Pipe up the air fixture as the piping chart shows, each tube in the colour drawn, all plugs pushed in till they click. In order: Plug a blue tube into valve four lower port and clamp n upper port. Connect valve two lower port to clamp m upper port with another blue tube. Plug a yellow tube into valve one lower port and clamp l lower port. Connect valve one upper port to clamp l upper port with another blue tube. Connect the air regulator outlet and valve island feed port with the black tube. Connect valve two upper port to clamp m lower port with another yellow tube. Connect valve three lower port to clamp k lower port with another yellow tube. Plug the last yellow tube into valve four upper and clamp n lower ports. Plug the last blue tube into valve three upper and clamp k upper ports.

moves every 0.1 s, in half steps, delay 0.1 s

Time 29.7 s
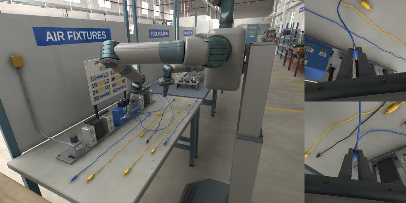C520 R517622618488594533406500465012e600560639 L450621517466594495516500401012e453512449

R427494471500456500500 L522500598500542500500
R427494471500456500500 L522506598502542501500
R427494471502456501500 L522514595502542501500
R430496471500456503500 L521522593502542501500e516516566
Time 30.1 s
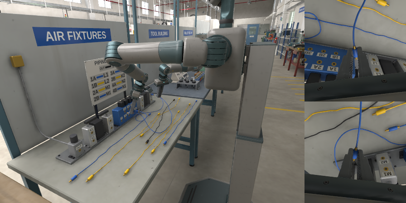C520 R504621613480594528420500441012e592560638 L454622535466594503490500400012e455513462

R428496469500456503500 L520530591503542500500
R427498471499456502500 L518542587503542500500
R429502472500456500500 L514552582503540500500
R432514477502462501500 L501564563502530501500
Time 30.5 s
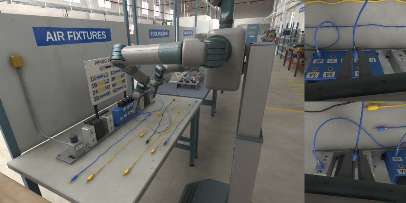C520 R493621609473594523436500423012e585559636 L457627549468594511468500405012e458517473

R437526484502468501500 L489570542502518501500
R449528495 L478558526
R462524504 L474538515
R478512506500498503500 L481516509
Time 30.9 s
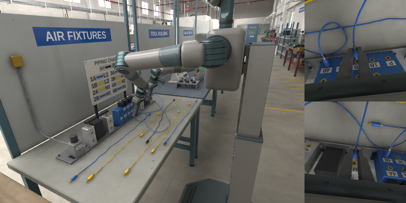C520 R480626607469594517453500412012e578559634 L455639559469594516455500411012e462526480

L492504501
hold
R502498497500500500500
hold
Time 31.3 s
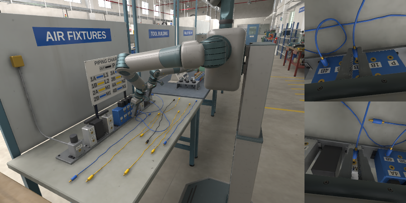C520 R478627608468593517454500411012e577560633 L453641560469594516455501411012e462528481

R500498497
hold
R497496498 L498498499
R493498500500498500500 L493498500498502499500
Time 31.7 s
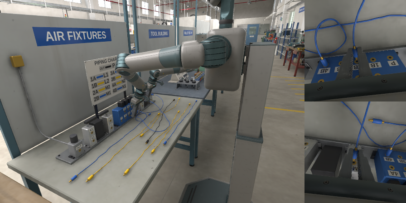C520 R478627608468593517454500411012e577560633 L453641560469594516455501411012e462528481

R488498503 L489498502
R485498504 L485498504
R482496507 L482498507
R478496509 L478498509
